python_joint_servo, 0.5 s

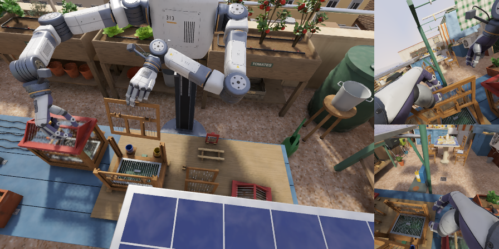R joints 76 65 -72 89 92 -54 42, 628 -317 369, -3 56 -83, 98 -15 -14, 29, tips 15 25 125, 24 69 126, 6 69 125, -10 40 66, -21 39 59. L joints 72 7 -83 118 6 -98 96, 495 -128 403, 48 -30 -82, -87 -2 -50, 1, tips 15 -37 124, 24 -53 125, 5 -53 125, -10 -43 56, -22 -42 51. Torso joints 864. Base. Camera 939 132 923, -59 -6 -81, -14 99 3
right.servo_j([1.329, 1.137, -1.263, 1.548, 1.612, -0.939, 0.734])
right.gripper.move(0.029)
right.move_thumb(0.015, 0.025, 0.125)
right.move_index(0.024, 0.069, 0.126)
right.move_middle(0.006, 0.069, 0.125)
right.move_ring(-0.010, 0.040, 0.066)
right.move_little(-0.021, 0.039, 0.059)
left.servo_j([1.255, 0.120, -1.443, 2.062, 0.102, -1.717, 1.680])
left.gripper.move(0.001)
left.move_thumb(0.015, -0.037, 0.124)
left.move_index(0.024, -0.053, 0.125)
left.move_middle(0.005, -0.053, 0.125)
left.move_ring(-0.010, -0.043, 0.056)
left.move_little(-0.022, -0.042, 0.051)
torso.move(0.864)
base.move(0.000, 0.000, 0.000)

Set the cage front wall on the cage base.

right.servo_j([1.328, 1.138, -1.262, 1.549, 1.612, -0.938, 0.733])
right.move_index(0.024, 0.068, 0.125)
left.servo_j([1.235, 0.108, -1.500, 2.053, 0.006, -1.740, 1.715])
left.gripper.move(0.000)
left.move_thumb(0.016, -0.050, 0.119)
left.move_index(0.022, -0.046, 0.122)
left.move_middle(0.006, -0.045, 0.121)
left.move_ring(-0.011, -0.043, 0.055)
